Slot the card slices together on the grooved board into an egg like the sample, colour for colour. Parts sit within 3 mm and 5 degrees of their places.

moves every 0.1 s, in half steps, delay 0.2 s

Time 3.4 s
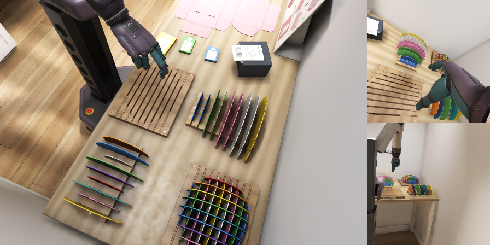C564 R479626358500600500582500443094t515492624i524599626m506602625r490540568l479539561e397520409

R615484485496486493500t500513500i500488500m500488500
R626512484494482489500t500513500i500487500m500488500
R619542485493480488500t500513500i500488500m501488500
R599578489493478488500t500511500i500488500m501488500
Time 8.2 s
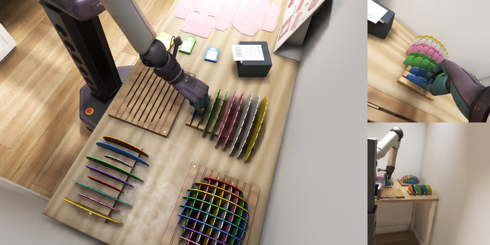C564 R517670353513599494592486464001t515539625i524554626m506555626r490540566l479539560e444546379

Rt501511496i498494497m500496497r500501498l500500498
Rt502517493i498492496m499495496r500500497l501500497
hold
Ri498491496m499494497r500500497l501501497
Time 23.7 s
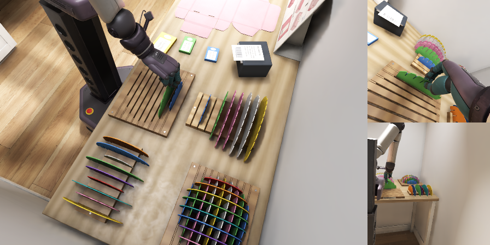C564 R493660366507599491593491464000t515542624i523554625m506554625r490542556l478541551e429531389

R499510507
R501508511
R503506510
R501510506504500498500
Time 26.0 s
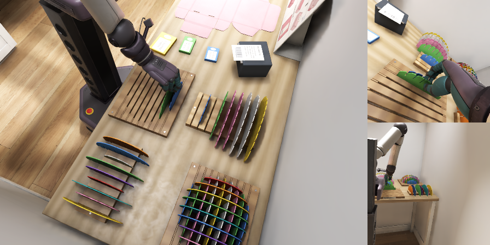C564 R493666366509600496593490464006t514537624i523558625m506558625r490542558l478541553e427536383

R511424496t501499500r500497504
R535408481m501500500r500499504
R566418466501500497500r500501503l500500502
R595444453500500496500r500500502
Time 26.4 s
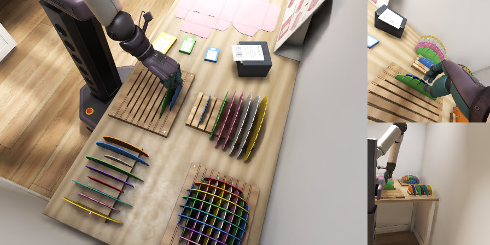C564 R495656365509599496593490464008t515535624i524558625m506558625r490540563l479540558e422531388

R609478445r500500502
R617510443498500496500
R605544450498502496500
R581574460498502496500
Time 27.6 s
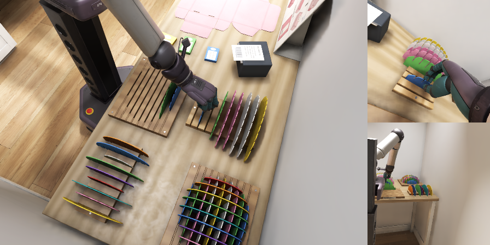C564 R523670351513599495592486463008t515535624i524558625m507558625r490540566l478540559e444549377

hold
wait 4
Rt500504500i500496500m500495500
hold
Rt500504500i500496500m500495500
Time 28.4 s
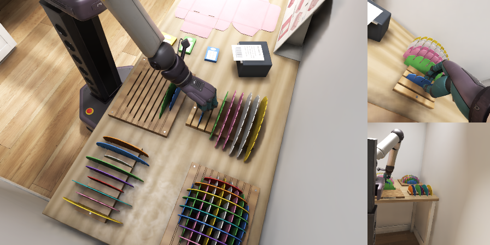C564 R523670351513599495592486463007t515536624i524558625m507558625r490540566l478540559e444549377

Rt500504500i500496500m500495500
Rt500504500i500496500m499500500
Rt500503499i499499500m499498499
R498500501t501509496i498497498m499496497r500500498l501500498
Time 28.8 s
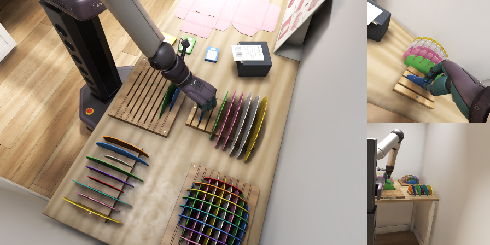C564 R523670351513599495592486463000t515539625i525553626m507553626r490540566l478540559e444549377

Rt501514494i498494497m500492496r500500497
Rl501500497
Rr500500497
R498492501t501513495r500500497l500500498
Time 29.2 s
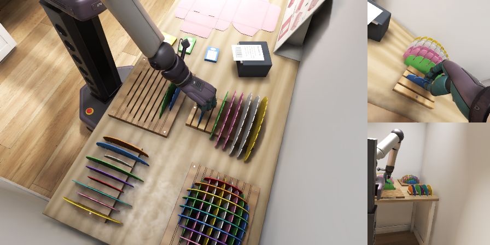C564 R523670351513599495592486463000t515541624i524553625m507553625r490540563l479540557e444549377

R498464501l500500498
R496430502r500500497l500500498
R484394509
R466378516498500501500r500501497l500501498
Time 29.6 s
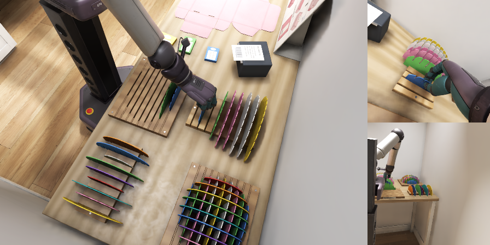C564 R523666351513599495592486463000t515541624i524553625m507553625r490540560l479540555e442546378

R437384530
R411402542497500504500
R387430552497500504500r499501498l500501498
R375452559497500504500
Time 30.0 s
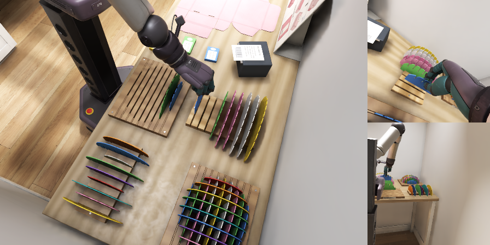C564 R514647354512599494592486463000t515541624i524553625m507553625r491541558l479541553e428533386

R368472563497500504500
R366486564497500504500
R366500564497500504500r500502499
R366512564497500504500
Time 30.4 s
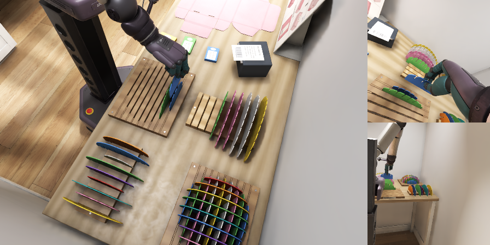C564 R493641364510599491592487463000t515541624i524553625m507553625r490542556l478542551e412524398

R368528563
R373544560499500503500
R390570553499500503500
R410590544
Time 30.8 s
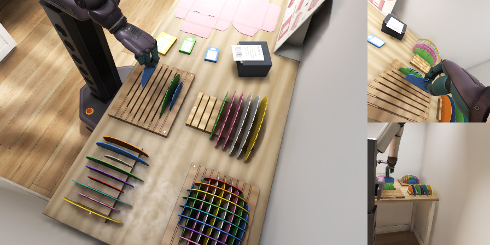C564 R472645374509599490592488463000t515541624i524553625m507553625r490543556l478542551e398522405

R441596530
R464590517
R481562508
hold
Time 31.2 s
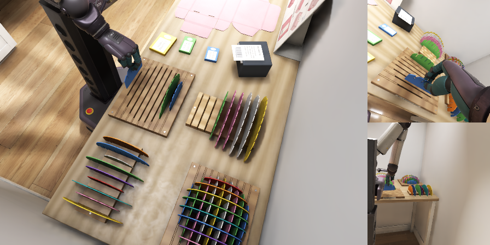C564 R460659379509599490592488463000t515541624i524553625m507553625r490543556l478542551e398529394

hold
hold
hold
hold
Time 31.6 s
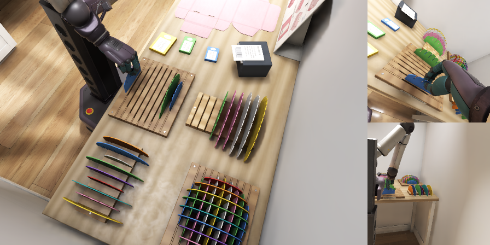C564 R459663380508599490592489463000t515541624i524553625m507553625r490543556l478542551e399532390

hold
R501500502
hold
hold
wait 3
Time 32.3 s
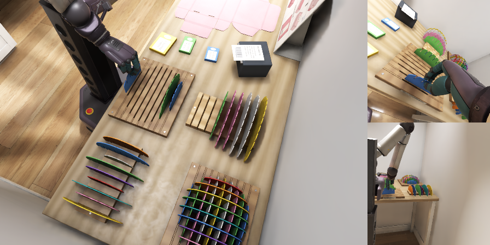C564 R459663380508599490592489463000t515541624i524553625m507553625r490543556l478542551e399532390

hold
R502500499
R502504499500498504500
R504508498
R502510499498498505500
R500512500
R499514503496500502500
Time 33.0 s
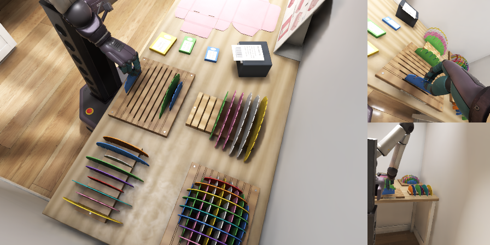C564 R459664379506599490593491464000t515541624i524553625m507553625r490543556l478542551e401532389

R499514503
R501512506
R503508510
R503508510502500499500
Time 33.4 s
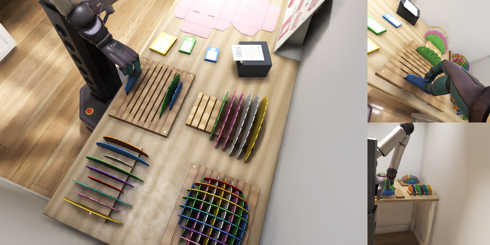C564 R459667379505599488593491464000t515541624i524553625m507553625r490543556l478542551e404534386

R501510506505500497500
R500512500509500495500
R497512495511500496500
R496514493510500497500
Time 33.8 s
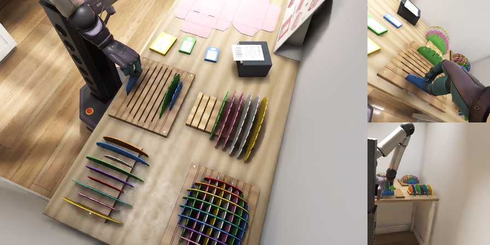C564 R460668380506599491593491464000t515541624i524553625m507553625r490543556l478542551e403536384

R496514493510500497500
R497512495507500496500
R498508496505500497500t502513495m498492496
hold
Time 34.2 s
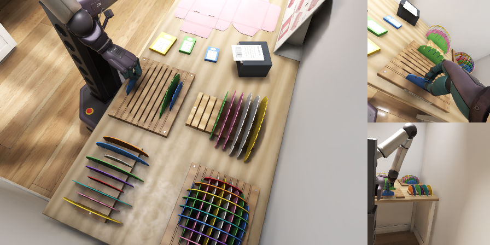C564 R459670379508600496593491464000t515541624i524553625m507553625r490543556l478542551e397539383

hold
hold
Rt502511496m500494497
R497500499t501504499i499498499m500497499
Rt500499500i500501500m500501500
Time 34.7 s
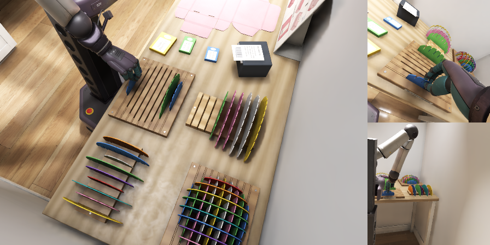C564 R459671379509600497593491464000t515541624i524553625m506553625r490543556l478542551e396540382

Rt500497500i500503500m500503500
R500500500t500497500i500503500m500503500
hold
Ri500502500m500503500r500499502l500499501
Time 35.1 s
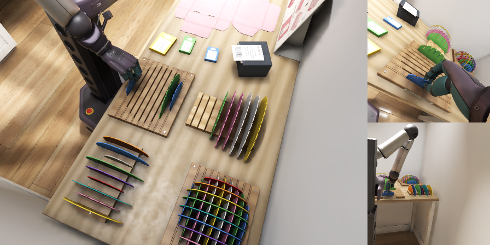C564 R459671379509600497593491464002t515538624i524555625m506555625r490543556l478542551e396540382

Rt500499500i500502500r500498504l500499503
R500480500t500498500r500497505l500499503
R502446499r500499506l501498506
R515416494r500499504l500500504
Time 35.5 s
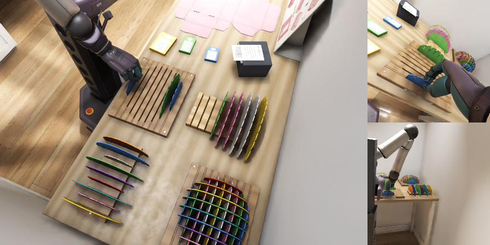C564 R459670379509600497593491464007t515536624i524558625m506558625r490541559l478540553e396540383

R542398486l500500503
R572404472r500500502l500500502
R602420461499500498500r500500502
R620442453r500500502
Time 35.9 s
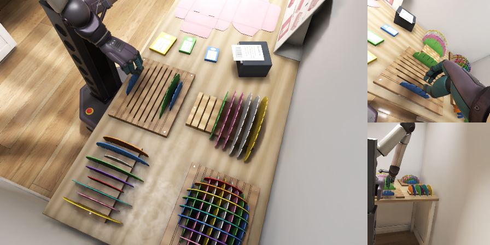C564 R465656377509600497593491464008t515535624i524558625m506558625r490540563l478540558e394529396

R632460449498500496500r500500502l501500501
R637474446
R639482445498500496500
R639490445
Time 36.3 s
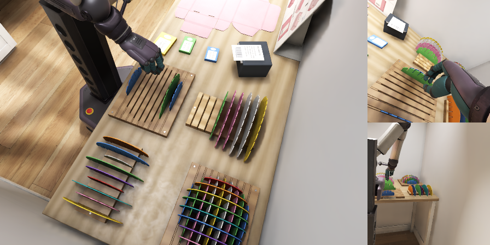C564 R485648368510599497593490464008t515535624i524558625m506558625r490540566l479539559e406527394

R637494446498502496500
R637496446
R637498446496502497500
R636500444496500497500
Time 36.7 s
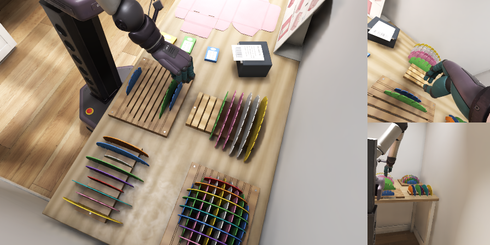C564 R508647359511599497592489463008t515535624i524558625m506558625r490540566l479539559e423531388

R634502445
R629518448498500496500
R616538453
R589560463
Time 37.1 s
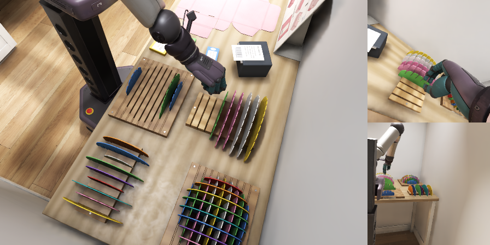C564 R531647350512599496592487463008t515535624i524558625m506558625r490540566l479539559e438539383

R554568477
R520566491497500499500
R498552501
R490536503
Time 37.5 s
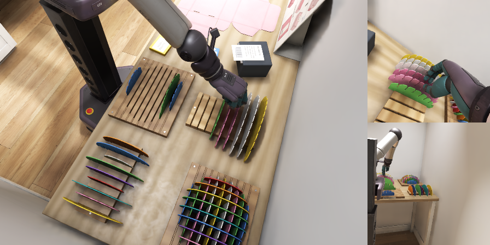C564 R543658345512599495592487463008t515535624i524558625m506558625r490540566l479539559e449550378

hold
hold
hold
hold
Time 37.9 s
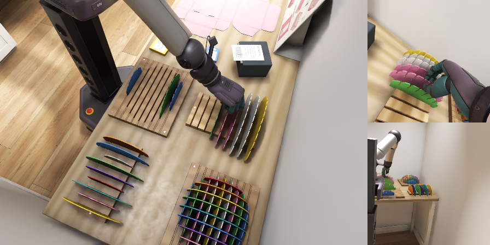C564 R542662345513599495592486463008t515535624i524558625m506558625r490540566l479539559e451551378

hold
hold
R496500502
hold
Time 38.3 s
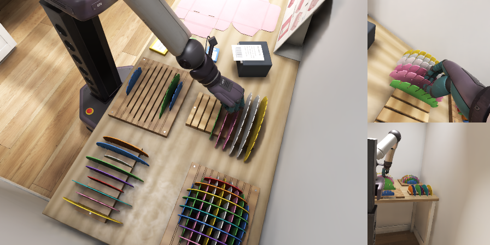C564 R542662346513599495592486463008t515535624i524558625m506558625r490540566l479539559e451551378

hold
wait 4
Rt500503500i500496500m501496500
hold
Rm500496500
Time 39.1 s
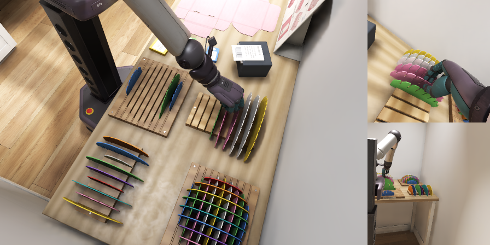C564 R541663346513599495592486463007t515536624i524558625m506558625r490540566l479539559e451551378

Rt500503500i500496500m500495500
Ri500496500
Rt500501500
Rt500505498i499499499m500499498r500500499
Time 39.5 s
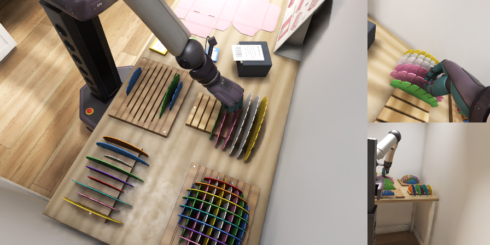C564 R541663346513599495592486463000t515538624i524553625m507553626r490540566l479539559e451551378

Rt501511496i498498498m499496497r500500497l500500497
Rt502516494i498495497m499494496
Rt502513495r500500497
Ri499494498r500500497l501501498
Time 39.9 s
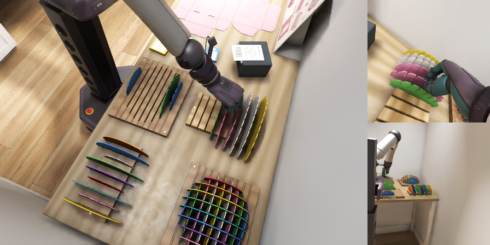C564 R541663346513599495592486463000t515540623i523553625m506553625r490540564l479539557e451551378

Rl501501498
Rr500500497l501501498
Rr500500497l500500498
hold
Rr500501497l500500498
R498492501
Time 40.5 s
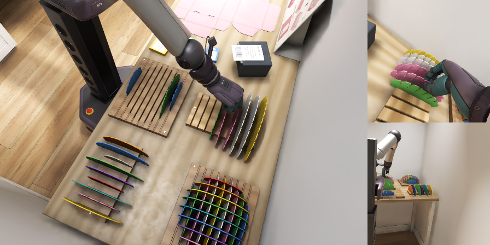C564 R541663346513599495592486463000t515540623i523553625m506553625r490540559l479540554e451551378

R496466502
R496432502t501512496r499501499l500501499
R493396504
R489374504
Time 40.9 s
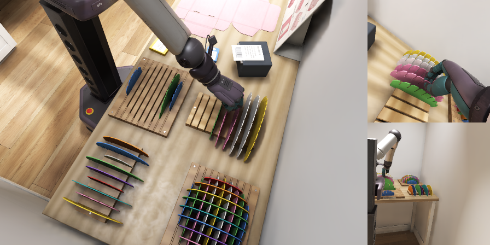C564 R541659346513599495592486463000t515540623i523553625m506553625r490541557l479541552e449549379

R480362509r500501499l500501499
R471360514499500503500
R454366520
R436380528
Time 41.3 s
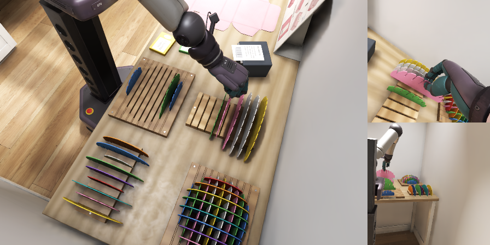C564 R539637347513599494592486463000t515540624i523553625m506553625r490542556l478542551e439538384

R411410537
R391442546499500503500
R377470551
R370488555500500504500
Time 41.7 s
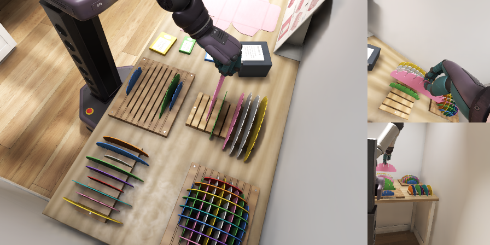C564 R526621352512599494592487463000t515540624i523553625m506553625r490542556l478542551e424527393

R367498557
R369504556
R377526554499500503500
R391554546
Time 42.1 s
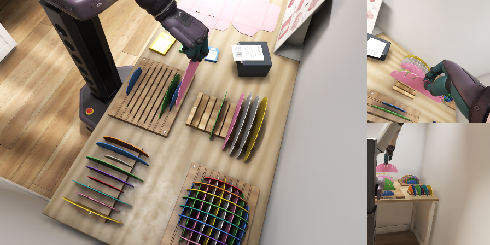C564 R505619361510599493592488463000t515540624i523553625m506553625r490542556l478542551e407521403

R419590535
R444614523501500502500
R471630514
R484634509
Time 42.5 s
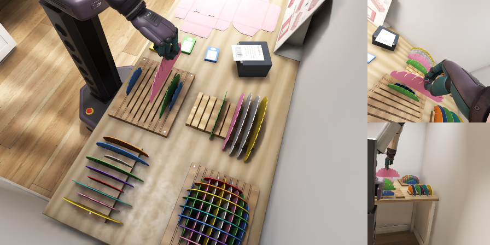C564 R490631367509599493592489463000t515540624i523553625m506553625r490542556l478542551e401522404

R493620504499500503500
R495598503
R496560502
R496530502
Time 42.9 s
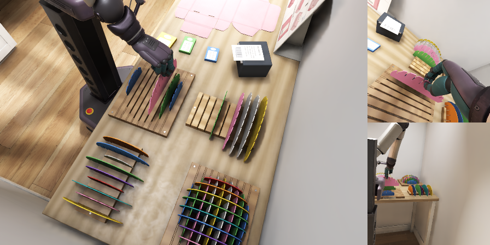C564 R488652367508599493592490463000t515540624i523553625m506553625r490542556l478542551e412528391

hold
hold
hold
hold
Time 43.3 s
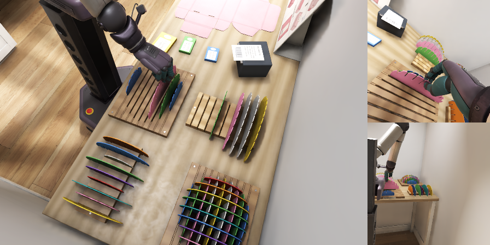C564 R488656368508599493592490463000t515540624i523553625m506553625r490542556l478542551e415530389

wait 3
R500500500500498500500
R502502499501496497500
R502506499
R500510500500496500500
R501512502
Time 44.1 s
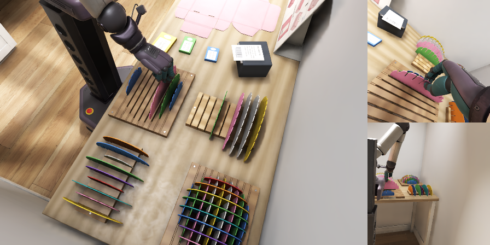C564 R488656367509599493593489464000t515540624i523553625m506553625r490542556l478542551e414531387

R501512502
R499512503
R500510504
R501508511
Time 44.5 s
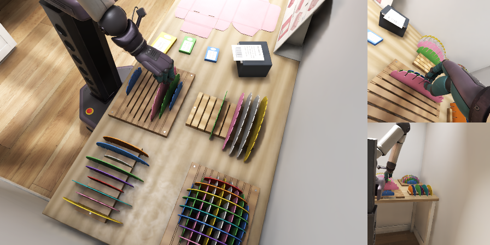C564 R488658367508599493593490465000t515540624i523553625m506553625r490542556l478542551e415533386

R501508511
R499510507502500499500
R498510501504500498500
R498512496505500497500
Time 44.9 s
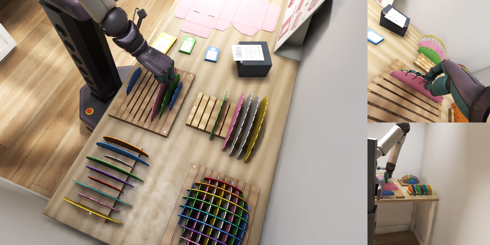C564 R489660368508599493593490465000t515540623i523553625m506552625r490542556l478542551e417533385

R497512495505500497500
R497514495505500497500
R495512496
hold
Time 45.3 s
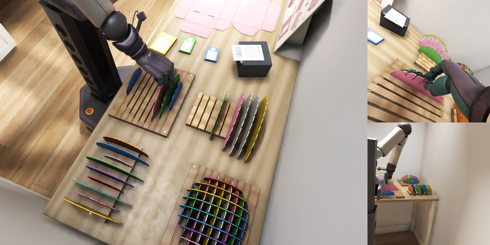C564 R489662368510599496593490465000t515540623i523553625m506552625r490542556l478542551e414537382

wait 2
R500498500t500509497i499496499m500496498
Rt500503499i500499499m500499499
Rt500499500i500501500m500501500
Rt500497500i500503500m500503500
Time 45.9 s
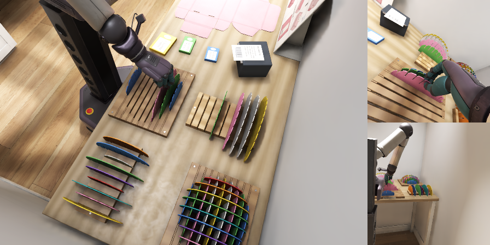C564 R488663367510599497593489465000t515540624i524553625m506553625r490542556l478542551e413538381

Rt500497500
Ri500502500
Rt500499500i500502500m500503500r500499502l500499501
Ri500502500r500498502
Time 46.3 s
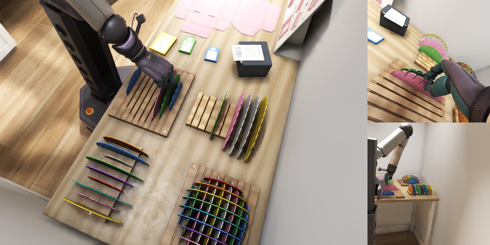C564 R488663367510599497593489465003t515537624i524556625m507555625r490542556l478542551e413538381

R499480503
R499450503r500500502l500500501
R506414499t500499500r500500502l500500503
R521390493r500501504l500500503
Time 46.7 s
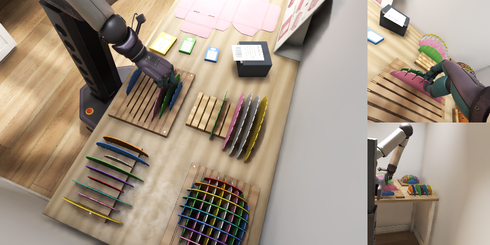C564 R489661367510599497593489465006t515537624i524558625m507558625r490540558l478541552e412536383

R547386481499502498500i500501500r500500504l501498505
R577400470r500500504l501499503
R602426458t500499500r500500503
R620452453t500499501r500500502l500500502
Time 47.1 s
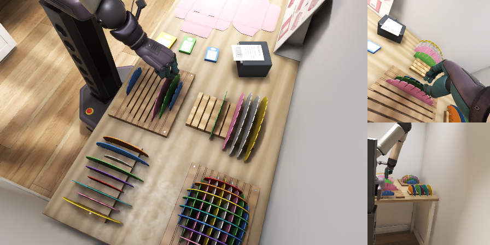C564 R493645365511599496593489465007t515536624i524558625m507558625r490541562l478540556e408528392

R627478449499502498500r500500502
R632500449498502496500
R625526450
R616554453r500499501l501499501
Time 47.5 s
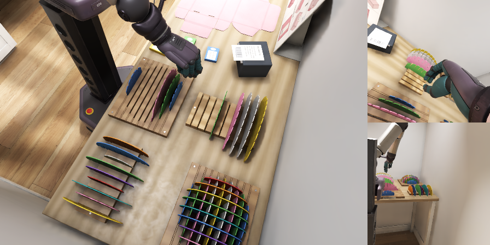C564 R512637357511599496593488464009t515535624i524559625m507558625r490541565l478540559e422530389

R595582462496500497500
R569604472
R543608483
R522598490
